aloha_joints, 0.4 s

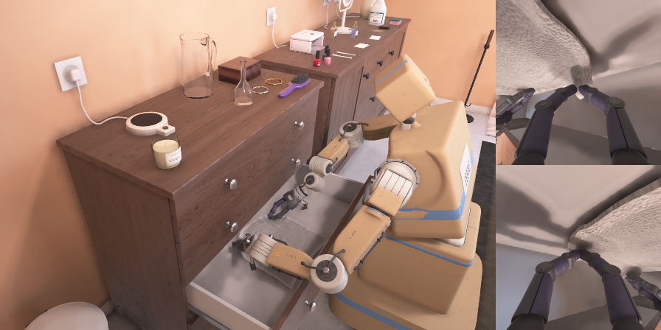R joints 96 -17 -111 60 -26 -34 23, 560 155 16, 56 44 -70, -63 78 -1, 0, tips 0 -5 147, 0 7 148. L joints 39 55 -14 86 -52 2 -48, 563 368 41, 58 -51 -63, 66 75 0, 2, tips 0 9 147, 0 -9 149. Torso joints 16. Camera 28 1172 1020, 45 -70 -55, -84 -54 1
[0.680, 0.960, -0.243, 1.504, -0.899, 0.028, -0.844, 0.01, 0.000, 0.009, 0.147, 0.000, -0.009, 0.149, 1.673, -0.288, -1.946, 1.039, -0.449, -0.587, 0.401, 0.00, 0.000, -0.005, 0.147, 0.000, 0.007, 0.148, 0.016]

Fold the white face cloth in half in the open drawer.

[0.680, 0.961, -0.242, 1.505, -0.900, 0.028, -0.843, 0.00, 0.000, -0.003, 0.143, 0.000, 0.008, 0.141, 1.682, -0.283, -1.932, 1.062, -0.470, -0.600, 0.411, 0.00, 0.000, 0.007, 0.142, 0.000, -0.008, 0.141, 0.016]
